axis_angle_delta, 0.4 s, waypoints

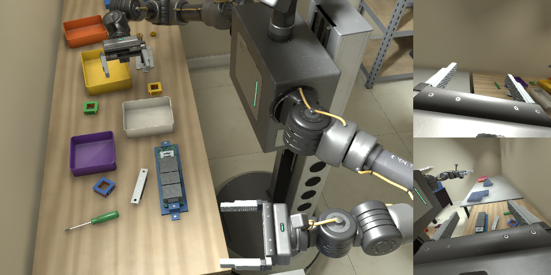R 462 -131 280, -4 100 -8, 100 4 2, 110. L 333 477 328, 96 -28 -7, -28 -96 -1, 110. Base. Camera 453 827 1049, -15 -63 -76, -97 24 -1

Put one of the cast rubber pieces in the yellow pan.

right position: -1.8 5.5 -5.2; rotation: -0.99 0.04 -0.14 14.7; gripper: 9.9
left position: 0.0 0.0 0.0
base: 0.0 0.0 0.0
